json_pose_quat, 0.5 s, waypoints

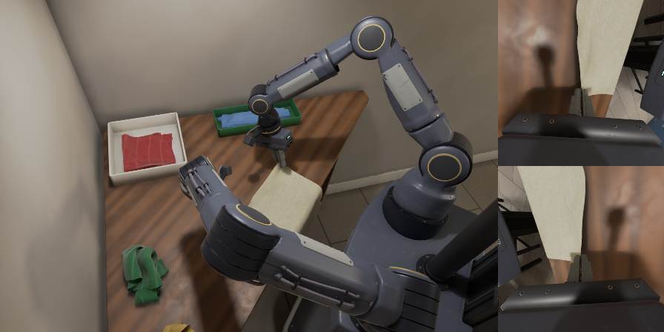R 452 -136 43, -41 6 -91, 90 -9 -42, 2. L 451 134 42, -42 -6 -90, -90 -9 43, 2. Base. Camera 225 521 889, 28 -55 -78, -87 -50 4
{"right": {"position": [0.452, -0.136, 0.043], "rotation": [0.165, -0.726, -0.654, 0.136], "gripper": 0.002}, "left": {"position": [0.451, 0.134, 0.042], "rotation": [0.169, 0.723, -0.655, -0.139], "gripper": 0.002}, "base": [0.000, 0.000, 0.000]}

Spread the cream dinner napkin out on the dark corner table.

{"right": {"position": [0.529, -0.136, 0.032], "rotation": [0.131, -0.739, -0.651, 0.111], "gripper": 0.003}, "left": {"position": [0.529, 0.133, 0.031], "rotation": [0.134, 0.737, -0.653, -0.112], "gripper": 0.003}}
